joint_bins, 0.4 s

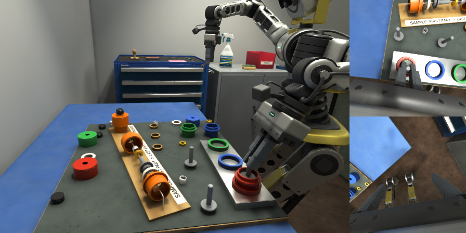R joints 137 37 -123 110 -56 79 -122, 391 -159 1045, 0 0 -100, 0 -100 0, 110. L joints 97 147 -98 139 76 -67 16, 181 494 917, 41 17 -89, 38 -92 0, 9. Torso joints 374. Base. Camera 218 941 1170, 27 -89 -35, -95 -30 3

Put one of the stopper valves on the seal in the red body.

129 129 128 129 128 128 128 255 126 128 137 131 133 124 129 53 128 128 128 128
